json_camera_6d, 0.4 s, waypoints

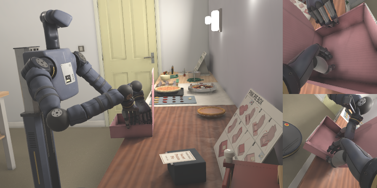R -65 161 1339, 7 97 22, 11 -22 97, 15, tips 15 35 122, 21 64 125, 4 65 125, -13 66 120, -27 68 109. L -1 170 1496, 5 96 26, -35 -23 91, 25, tips 15 -26 125, 21 -65 125, 4 -67 125, -13 -68 122, -28 -70 109. Base. Camera 1298, -7 -98 -21
{"right": {"position": [-0.065, 0.161, 1.339], "rotation": [-0.992, 0.043, 0.118, 0.106, -0.222, 0.969], "gripper": 0.015, "thumb": [0.015, 0.035, 0.122], "index": [0.021, 0.064, 0.125], "middle": [0.004, 0.065, 0.125], "ring": [-0.013, 0.066, 0.120], "little": [-0.027, 0.068, 0.109]}, "left": {"position": [-0.001, 0.170, 1.496], "rotation": [-0.937, 0.133, -0.324, -0.347, -0.230, 0.909], "gripper": 0.025, "thumb": [0.015, -0.026, 0.125], "index": [0.021, -0.065, 0.125], "middle": [0.004, -0.067, 0.125], "ring": [-0.013, -0.068, 0.122], "little": [-0.028, -0.070, 0.109]}, "base": [0.000, 0.000, 0.000]}

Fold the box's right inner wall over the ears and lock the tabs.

{"right": {"position": [-0.066, 0.157, 1.321], "rotation": [-0.992, 0.040, 0.118, 0.107, -0.220, 0.970], "gripper": 0.025, "thumb": [0.015, 0.026, 0.124], "index": [0.022, 0.067, 0.125], "middle": [0.004, 0.067, 0.125], "ring": [-0.013, 0.067, 0.121], "little": [-0.028, 0.070, 0.109]}, "left": {"position": [-0.001, 0.182, 1.502], "rotation": [-0.936, 0.130, -0.326, -0.349, -0.263, 0.899], "gripper": 0.031, "thumb": [0.016, -0.027, 0.124], "index": [0.022, -0.076, 0.127], "middle": [0.004, -0.068, 0.127], "ring": [-0.013, -0.067, 0.121], "little": [-0.028, -0.070, 0.109]}, "base": [0.000, 0.000, 0.001]}
